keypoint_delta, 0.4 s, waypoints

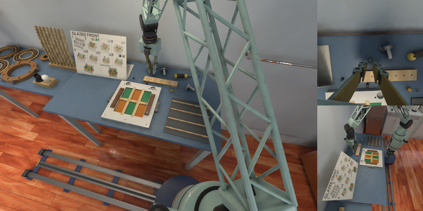R -49 662 786, 2 100 3, 92 0 -40, 23. Base. Camera 1581, 0 82 57, 100 0 0

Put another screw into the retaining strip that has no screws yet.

R499536500502499506499499499 B500500500
